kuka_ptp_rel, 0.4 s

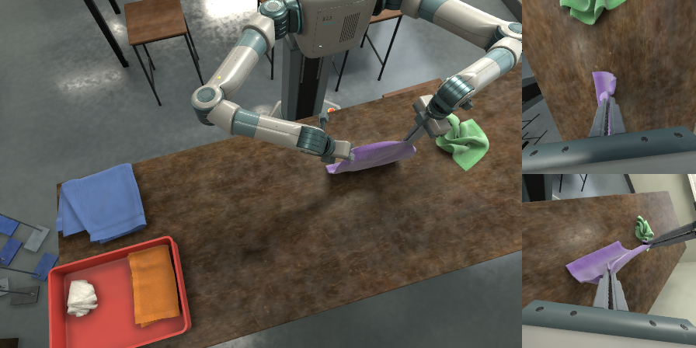R joints 94 48 -86 101 -62 66 -96, 610 -131 201, -1 62 -79, 57 65 50, 4. L joints 98 29 -84 97 -79 92 -21, 610 85 204, 0 -14 -99, 100 0 0, 5. Torso joints 733. Base. Camera 1034 -522 1238, -40 8 -91, 27 96 -4

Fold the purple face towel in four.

R: PTP_REL {A1 -2.94, A2 -2.99, A3 -0.16, A4 -6.74, A5 -0.52, A6 -0.02, A7 -4.80}
R: GRIP(2.0)
L: PTP_REL {A1 -2.52, A2 -1.75, A3 -1.11, A4 -6.20, A5 -2.56, A6 -1.41, A7 -4.96}
L: GRIP(0.0)
